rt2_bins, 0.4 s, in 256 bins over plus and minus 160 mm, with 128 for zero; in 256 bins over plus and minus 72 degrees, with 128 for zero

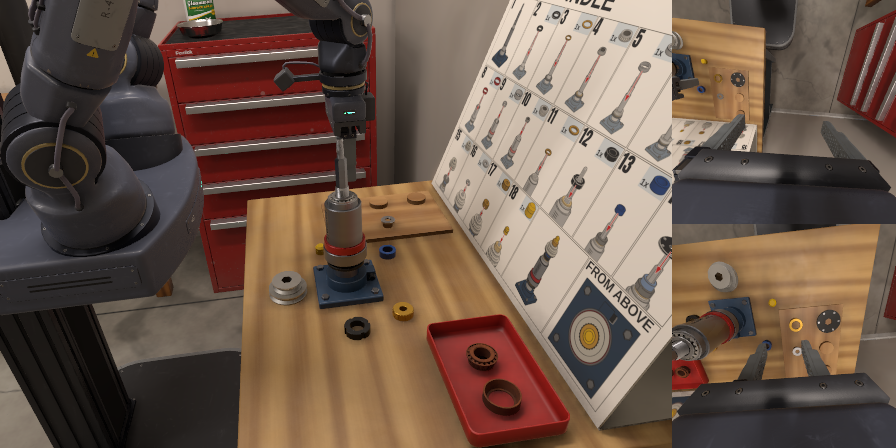R 438 -103 146, -1 0 -100, 1 100 0, 49. L 452 185 342, 0 0 -100, 0 100 0, 110. Base. Camera 337 -831 481, 9 85 -52, 99 -14 -5

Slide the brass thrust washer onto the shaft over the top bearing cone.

0 132 148 69 128 128 128 141 128 128 128 128 128 128 0 128 128 128
